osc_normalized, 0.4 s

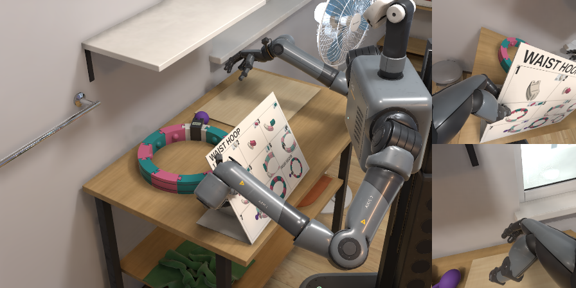R 455 -628 140, 62 41 -67, 56 -83 1, 72, tips 17 3 124, 28 91 125, 6 91 125, -13 40 66. L 487 121 149, -67 -55 -50, -74 44 51, 0, tips 17 -39 124, 24 -52 126, 6 -53 124, -13 -54 121. Camera 511 1409 1205, 1 -82 -57, -100 0 -2

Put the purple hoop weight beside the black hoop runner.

[0.000, 0.000, 0.000, 0.000, 0.000, 0.000, -0.49, 0.000, 0.000, 0.000, 0.000, 0.000, 0.000, 0.000, 0.000, 0.000, 0.000, 0.000, 0.000, -0.050, -0.005, -0.003, -0.002, -0.002, -0.014, 1.00, 0.000, 0.000, 0.000, 0.000, 0.000, 0.000, 0.000, 0.000, 0.000, 0.000, 0.000, 0.000]
